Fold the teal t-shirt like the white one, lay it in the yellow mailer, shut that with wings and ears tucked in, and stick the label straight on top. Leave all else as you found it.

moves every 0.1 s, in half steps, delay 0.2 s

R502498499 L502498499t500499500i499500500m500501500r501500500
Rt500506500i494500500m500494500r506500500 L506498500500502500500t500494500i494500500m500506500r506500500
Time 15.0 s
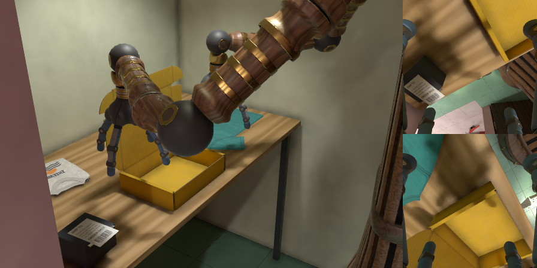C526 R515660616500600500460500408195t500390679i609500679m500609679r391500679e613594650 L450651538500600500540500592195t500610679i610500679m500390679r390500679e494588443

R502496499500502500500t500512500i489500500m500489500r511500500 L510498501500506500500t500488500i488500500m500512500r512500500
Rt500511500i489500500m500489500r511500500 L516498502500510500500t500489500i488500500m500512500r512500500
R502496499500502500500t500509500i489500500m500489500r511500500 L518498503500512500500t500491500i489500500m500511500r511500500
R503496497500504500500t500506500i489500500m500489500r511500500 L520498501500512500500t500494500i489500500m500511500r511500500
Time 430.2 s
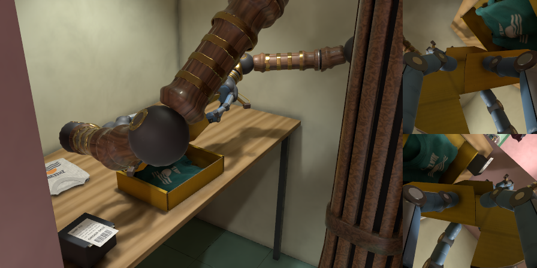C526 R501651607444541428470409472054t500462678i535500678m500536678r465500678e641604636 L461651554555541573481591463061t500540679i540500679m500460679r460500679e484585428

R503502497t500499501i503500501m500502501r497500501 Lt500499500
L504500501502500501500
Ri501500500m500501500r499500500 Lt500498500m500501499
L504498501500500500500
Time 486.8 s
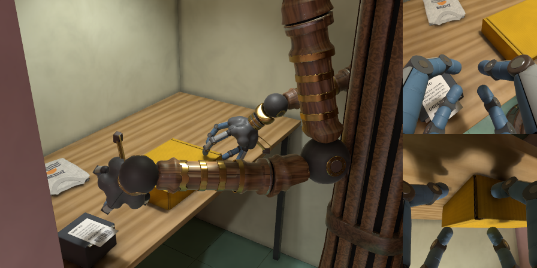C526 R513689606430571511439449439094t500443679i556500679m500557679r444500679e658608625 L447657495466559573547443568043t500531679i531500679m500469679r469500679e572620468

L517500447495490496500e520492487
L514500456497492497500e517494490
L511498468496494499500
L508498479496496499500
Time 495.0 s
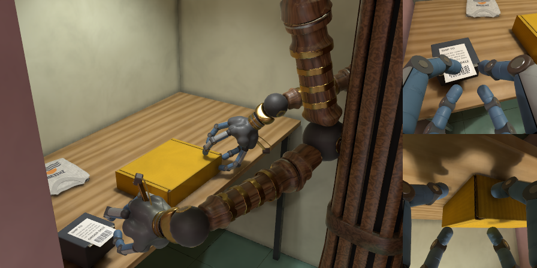C526 R513689606430571511439449439094t500443679i556500679m500557679r444500679e658608625 L452671478435541564529435571043t500531679i532500679m500469679r469500679e578619495

L498528499507484512500
L498528501507484512500
L495530503509486511500
L493528504509486511500
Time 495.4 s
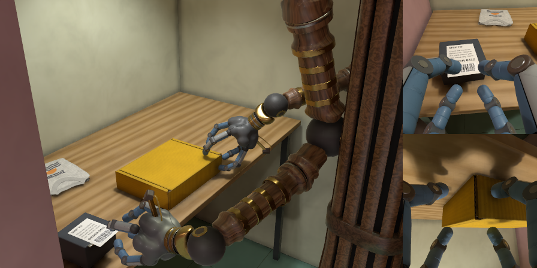C526 R513689606430571511439449439094t500443679i556500679m500557679r444500679e658608625 L451677478424529558527433569043t500531679i531500679m500469679r469500679e580618499

L493526504508488510500
L495522503506490510500
L493518502504490507500
L496512501503492505500
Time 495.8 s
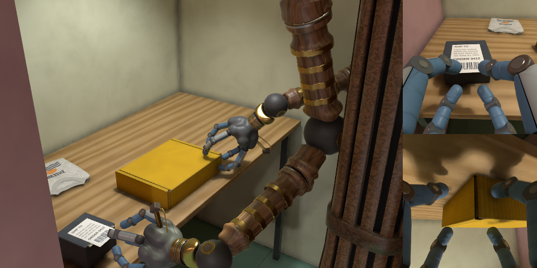C526 R513689606430571511439449439094t500443679i556500679m500557679r444500679e658608625 L449683479417519552526431567043t500531679i531500679m500469679r469500679e577619500

L498506499
L501502498502498501500
hold
L502500501500500500500
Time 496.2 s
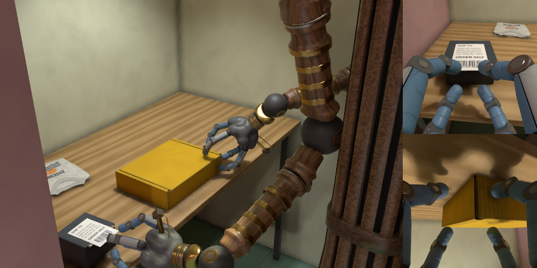C526 R513689606430571511439449439094t500443679i556500679m500557679r444500679e658608625 L448685479414516548525430567043t500531679i531500679m500469679r469500679e577619501

hold
L500500500
L496500501
L488500505
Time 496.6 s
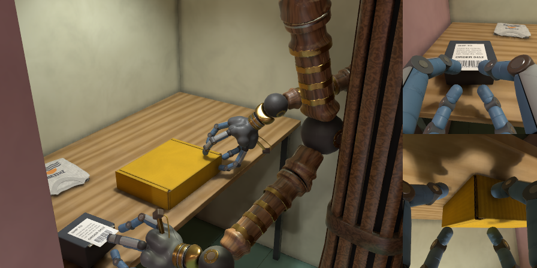C526 R513689606430571511439449439094t500443679i556500679m500557679r444500679e658608625 L448686480414515548525430567043t500531679i531500679m500469679r469500679e577619501

L481500509
L476502512
L473502513
L476500512
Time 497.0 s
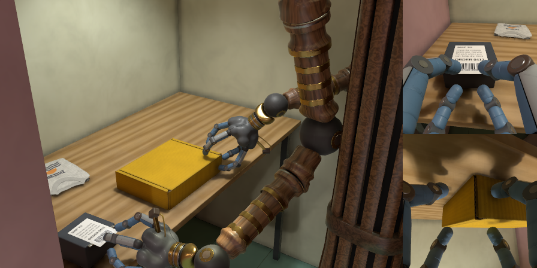C526 R513689606430571511439449439094t500443679i556500679m500557679r444500679e658608625 L444686482414515548525430567043t500531679i531500679m500469679r469500679e575620500

L483500508
L490500506
L496500501
hold
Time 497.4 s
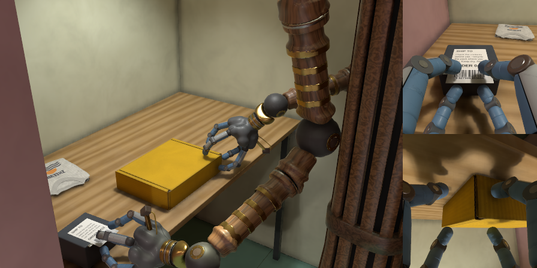C526 R513689606430571511439449439094t500443679i556500679m500557679r444500679e658608625 L440686484414515548525430567043t500531679i531500679m500469679r469500679e573620500

hold
Lt500495500i497500500m500503500r504500500
Lt500494500i495500500m500504500r505500500
Lt500494500m500505500r505500500
Lt500494500i495500500m500505500r505500500
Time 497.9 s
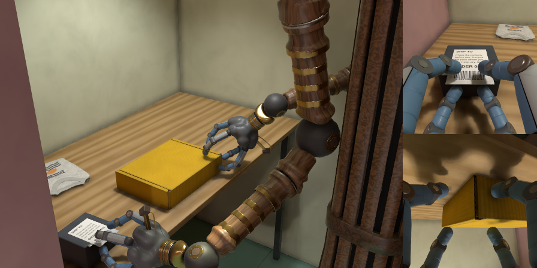C526 R513689606430571511439449439094t500443679i556500679m500557679r444500679e658608625 L439686484414515548525430567040t500529679i531500679m500470679r470500679e573620499

Lt500494500i495500500m500505500r505500500
Lt500494500i495500500m500505500r505500500
Lt500494500i495500500m500505500r505500500
Lt500494500i495500500m500505500r505500500
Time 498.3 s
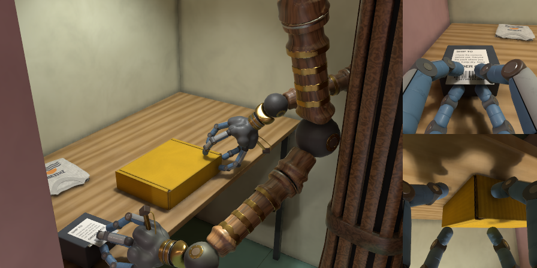C526 R513689606430571511439449439094t500443679i556500679m500557679r444500679e658608625 L439686484414515548525430567026t500521679i525500679m500476679r476500679e573620499

Lt500494500i495500500m500505500r506500500
Lt500494500i495500500m500505500r506500500
Lt500494500i494500500m500506500r506500500
Lt500494500i494500500m500506500r506500500
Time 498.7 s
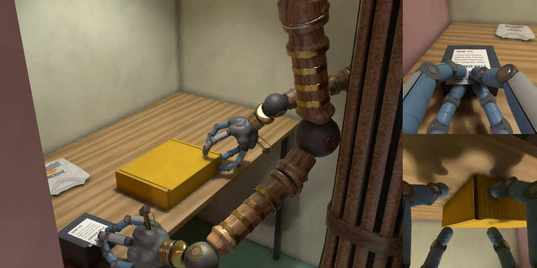C526 R513689606430571511439449439094t500443679i556500679m500557679r444500679e658608625 L439686484414516548525430567015t500515679i520500679m500480679r481500679e573620499

Lt500499499i494500500m500506500r506500500
Li494500499m500506499r507500499
Li493500499m500501499r502500499
Li495500499
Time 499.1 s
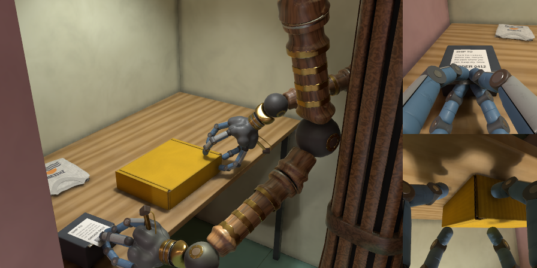C526 R513689606430571511439449439094t500443679i556500679m500557679r444500679e658608625 L440686484414515548525430567006t500511681i514500680m500486680r486500680e573620499

Lt500494497i494500496m500507496r508500495
Lt500490495i489499492m500514493r514500492
Li489499492r515501492
Li488500493m500512494r513501493
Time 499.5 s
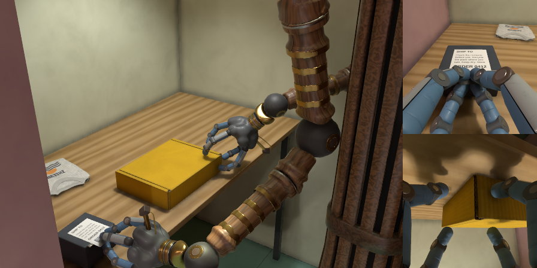C526 R513689606430571511439449439094t500443679i556500679m500557679r444500679e658608625 L439686484414515548525430567005t500512679i512500680m500487679r488500680e573620499

Lt500491495i488500493
Lm500512493r513500493
Lt500490495i487500493
Lm500513493r514500493
Lt500490494r514500492
Li486500492
Lt500489494m500514492
L501498498t500489494r515501492
L501496498i485500491r515501491
L501492498499500498500
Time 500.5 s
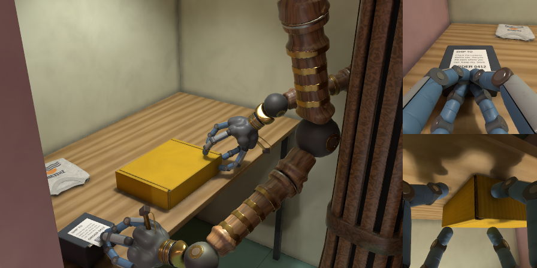C526 R513689606430571511439449439094t500443679i556500679m500557679r444500679e658608625 L439686484414515548525430567003t500511679i511500679m500489679r489500680e573620499

L501488498497500495500t500488493m500515491
L501486498497500495500r516501491
L502488499497500497500
L502488499499500498500
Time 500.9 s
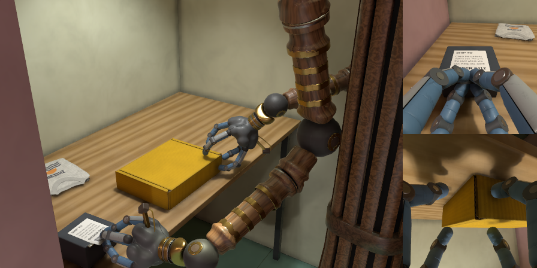C526 R513689606430571511439449439094t500443679i556500679m500557679r444500679e658608625 L439685484414518548523430568002t500511679i511500679m500489679r490500679e575620500

L503486497499500498500
L502486499499500498500
L502488499499500498500
L502488499499500498500
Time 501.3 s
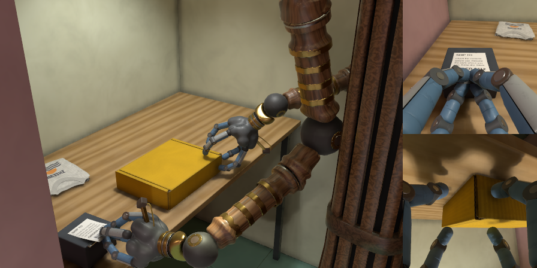C526 R513689606430571511439449439094t500443679i556500679m500557679r444500679e658608625 L440682484415521548522431569002t500511679i511500679m501489679r490500680e577619501

L501488498499500498500
L501488498
L503488497501500498500
L503486497
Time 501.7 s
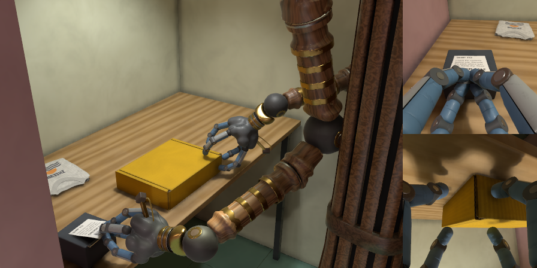C526 R513689606430571511439449439094t500443679i556500679m500557679r444500679e658608625 L440680484415523547520431570002t500511679i511500679m501489679r490500680e579618501

L502488499499500498500
L502488499e504498509
L503488497i485501491r515501491
L503488497499500498500
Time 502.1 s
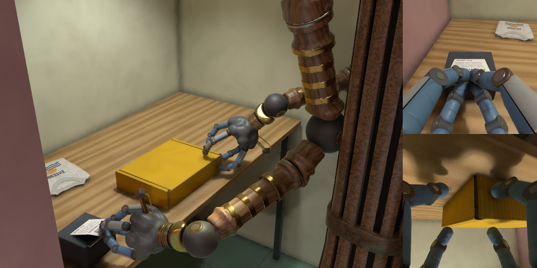C526 R513689606430571511439449439094t500443679i556500679m500557679r444500679e658608625 L440677484415525547519432570002t500511679i511500679m501489679r490500680e580618502

L502488499
L505488497
L503490497500500500500
hold
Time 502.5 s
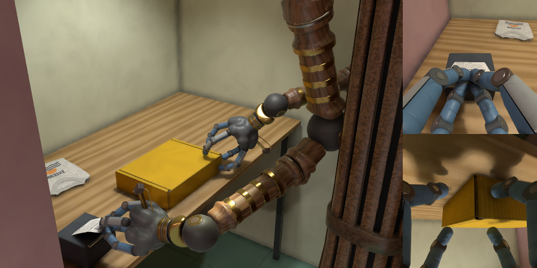C526 R513689606430571511439449439094t500443679i556500679m500557679r444500679e658608625 L440675484416527547518432571002t500511679i511500679m501489679r490500679e581618502

L501498498t501487492m499514492
hold
hold
hold
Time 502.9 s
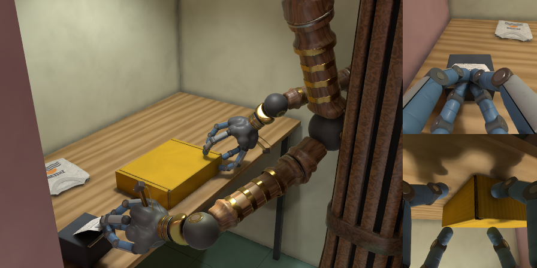C526 R513689606430571511439449439094t500443679i556500679m500557679r444500679e658608625 L441674483416527547518432571002t500510679i511500679m501489679r490500679e582617503

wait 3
L498492501
L495480505
L491468510500502500500
L489462511501502502500
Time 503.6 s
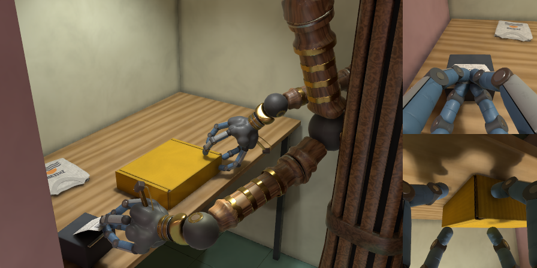C526 R513689606430571511439449439094t500443679i556500679m500557679r444500679e658608625 L440672484416527547518432571002t500510679i511500679m501489679r490500679e582617503

L490468508501502502500
L493476504
L497486503
hold
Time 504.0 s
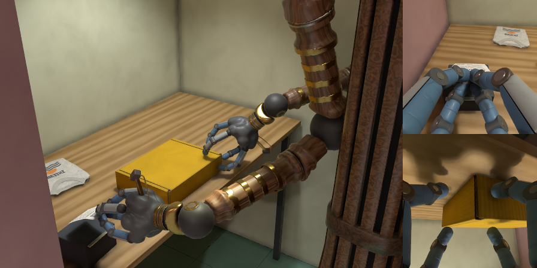C526 R513689606430571511439449439094t500443679i556500679m500557679r444500679e658608625 L438666486416526548519432571002t500510679i511500679m501489679r490500679e583617502

hold
hold
L501498498
L497496503500504500500
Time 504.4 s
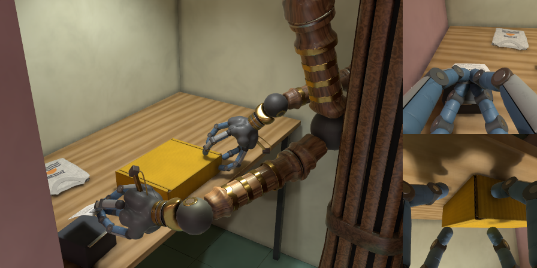C526 R513689606430571511439449439094t500443679i556500679m500557679r444500679e658608625 L438664487416526548519432571002t500510679i511500679m501489679r490500679e583617502

L492490514500508500500
L487482525500514500500
L482474535500520500500
L481470547500526500500
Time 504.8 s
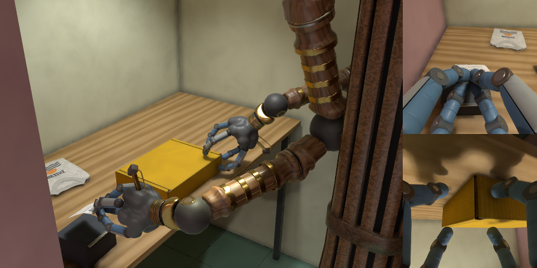C526 R513689606430571511439449439094t500443679i556500679m500557679r444500679e658608625 L437663489418526552522432570002t500510679i511500679m501489679r490500679e581618501

L480462559500530500500t501487492i484502491m499513493
L479456569500534500500
L481450578500540500500e449514461
L487460577501538498500t501487492i485500490r515502491e450512461
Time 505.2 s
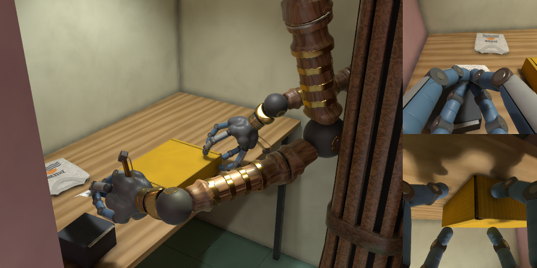C526 R513689606430571511439449439094t500443679i556500679m500557679r444500679e658608625 L433656501430526567536432564002t500510679i511500679m501489679r490500679e574620495

L491488562501526498500t501487492e467508470
L496512546500514500500t501487492e484506477
L497520541500508500500t501487492i485500491e489502478
L500520539500508500500t501487492e491502481
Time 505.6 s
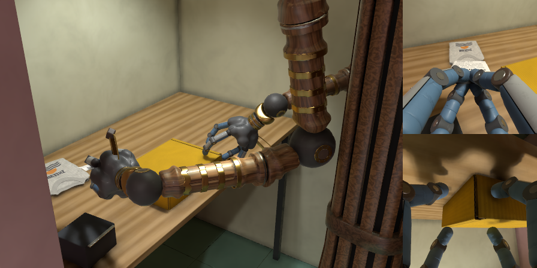C526 R513689606430571511439449439094t500443679i556500679m500557679r444500679e658608625 L430651517447527581549432555002t500510679i511500679m500489679r490500679e567622488

L500520539500506500500t501487492e490502483
L498518537500506500500t501487492e492502485
L499516533498506499500t501487492r514502492e492500485
L500514531t501487492e493500488
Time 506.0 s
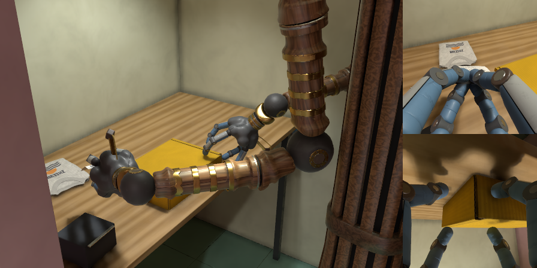C526 R513689606430571511439449439094t500443679i556500679m500557679r444500679e658608625 L430655525452527583551432552002t500510679i511500679m500489679r490500679e566623485

L501514527500502500500t501487492e494500490
L502512521500502500500t501487492e494502492
L502508515500502500500t501487492i484500491e496500493
L502504509t501487492
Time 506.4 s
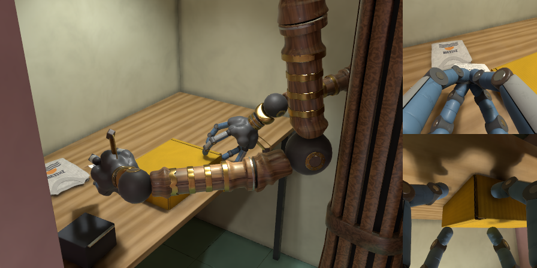C526 R513689606430571511439449439094t500443679i556500679m500557679r444500679e658607625 L430659533454527585553432551002t500510679i511500679m500489679r490500679e564623482

Lt501487492
L502500501t501487492
Lt501487492
Lt501487492
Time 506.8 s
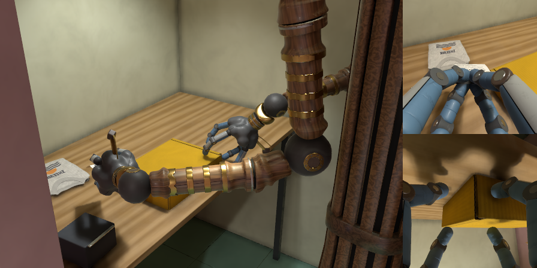C526 R513689606430571511439449439094t500443679i556500679m500557679r444500679e658607625 L430660535455528585553432550002t500510679i511500679m500489679r490500679e564623481

Lt501487492i484501490
Lt501487492
L502500501t501487492
L503500503t501487492
L506500508t501487492
L508502510500498500500t501487492e509498490
L508504515499496498500t501487492e511498484
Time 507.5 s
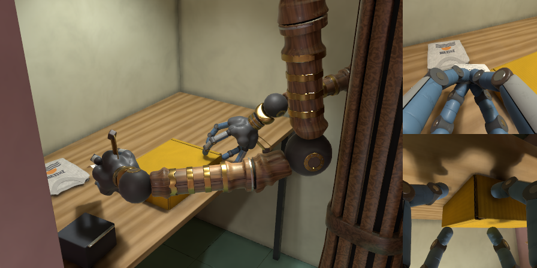C526 R513689606430571511439449439094t500443679i556500679m500557679r444500679e658607625 L430660536455528585553432550002t500510679i511500679m500489679r490500679e564623481

L512504518t501487492e513498483
L514504518501498498500t501487492e515496483
L515504521501496498500t501487492e516496480
L515504521t501487492i483501490e517494478
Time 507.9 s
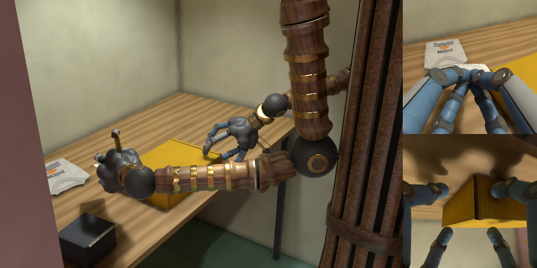C526 R513689606430571511439449439094t500443679i556500679m500557679r444500679e658608625 L432661539454529584551431552002t500510679i511500679m500489679r490500679e566622479

L517504521498496499500t501487492e518494474
L519504520498494499500t501487492e517492469
L519502520500494500500t501487492m499513493e515492467
L520502518500496500500t501487492e511492466
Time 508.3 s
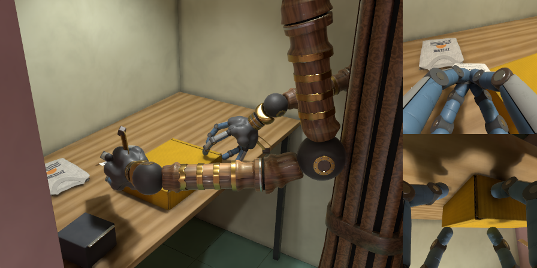C526 R513689606430571511439449439094t500443679i556500679m500557679r444500679e658608625 L435663545451530582549431554002t500510679i511500679m500489679r490500679e571621472

L519502515500496500500t501487492r513502492e510492465
L519500514500496500500t501487492e508490463
L519498514500496500500t501487492e504490462
L518496511500496500500t501486492i485500491e502490461
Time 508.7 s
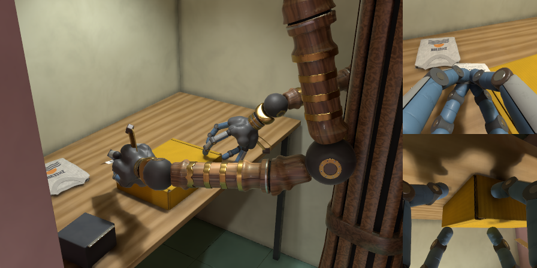C526 R513689606430571511439449439094t500443679i556500679m500557679r444500679e658608625 L439663548449530581547431556002t500510679i511500679m500489679r489500679e572619466

L514496508499496502500t501486492e500490463
L514496508499496502500t501486492e497492464
L513494506t501487492e497492466
L511492505501498502500t501487492e496492470
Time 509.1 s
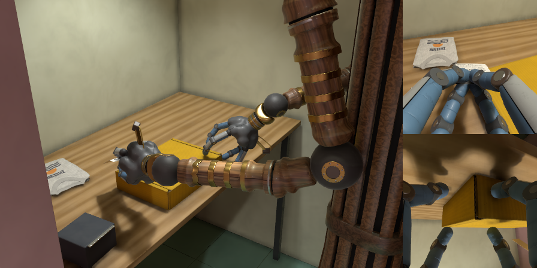C526 R513689606430571511439449439094t500443679i556500679m500557679r444500679e658608625 L442663551446531579545432558002t500510679i511500679m500489679r489499679e573616456

L510494503501498502500t501487492e495492474
L508494502501498502500t501487492e496494478
L506494502t501487492e495496482
L506496502t501487492i484500490e495496486
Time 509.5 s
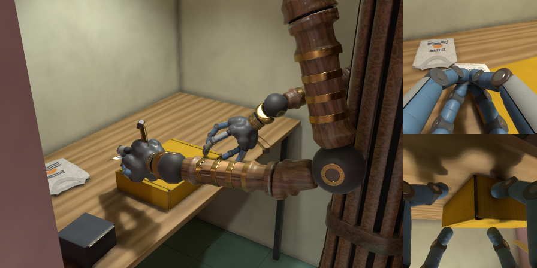C526 R513689606430571511439449439094t500443679i556500679m500557679r444500679e658608625 L444661552445529578545432558002t500510679i511500679m500489679r489499679e572615450

Lt501487492e498498493
Lt501487492r513503493
Lt501487492
Lt501487492
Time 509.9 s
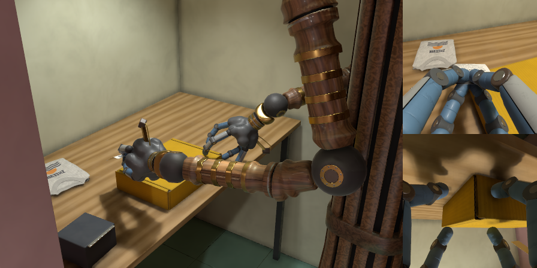C526 R513689606430571511439449439094t500443679i556500679m500557679r444500679e658608625 L445661552445529578545432558002t500510679i511499679m500489679r489499679e571614448

Lt501487492i485501491r513502493
Lt501487492
R502496499 L502498501t501486492
R502494499 L504498501500504500500t501486492
R502490501501500498500 L507498504500510500500t501487492
R502484501501498496500 L511498507500514500500t501487492
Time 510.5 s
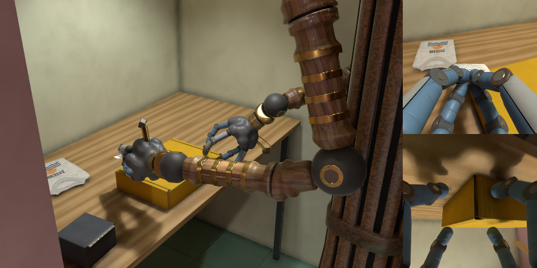C526 R513689606430571511439449439094t500443679i556500679m500557679r444500679e658608625 L445661553445529578545432558002t500510679i511500679m500489679r489499680e571614448

R502478499499498496500 L513500512498520499500t501487492
R504474499499498496500 L515502514498526499500t501487492
R504472501500496494500t500506500i495500500m500496500r505500500e496488522 L516502517500528500500t501487492
R502470501500496494500 L517500519500530500500t501487492
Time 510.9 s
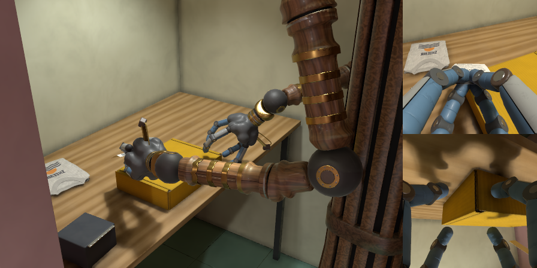C526 R514685606432573510438451439094t500443679i556500679m500557679r444500679e657605629 L447661555455530584552433552002t500510679i511500679m500489679r489499680e567615448

R502470501500496494500t500506500m500496500r505500500 L517500519498532499500t501486492
R504472501500496492500t500506500i495500500m500496500r505500500 L519500520498532499500t501486492
R502474501498496491500t500506500i495500500m500496500r505500500 L519500522500532500500t501487492e455512519
R502478501498494491500t500506500i495500500m500496500r505500500 L517500521500530500500t501486492
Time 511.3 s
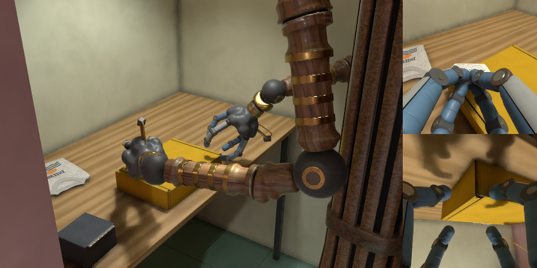C526 R514680606435575508438453437085t500449679i552500679m500553678r448500679e656603632 L451662559473530591562433541002t500510679i511499679m500489679r489499680e561617450

R499482502499494489500t500506500i495500500m500496500r505500500 L517500521498530499500t501486492
R496486501499494487500t500506500i495500500m500496500r505500500 L517500521498530499500t501486492
R492486500498492483500t500506500i495500500m500496500r505500500 L516502523498530499500t501487491
R487486503497488481500t500506500i495500500m500496500r505500500 L516502525498530499500
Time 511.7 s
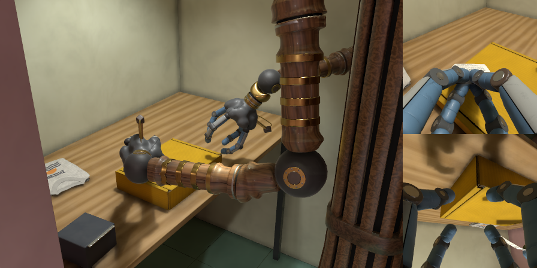C526 R514675606441581505437458435071t500457679i546500679m500548678r454500679e651600640 L456662565497531595570433524002t500509679i511499679m500488679r489499680e551620457

R482486503496486476500t500506500i495500500m500496501r505500500 L517504528498532501500
R478486504497486474500t500506500i495500500m500496501r505500500 L519504528498534501500
R476486506497486472500t500506500i495500500m500496500r505500500 L519502530498534499500
R474488503497484472500t500506500i495500500m500494500r505500500 L519502530498534499500
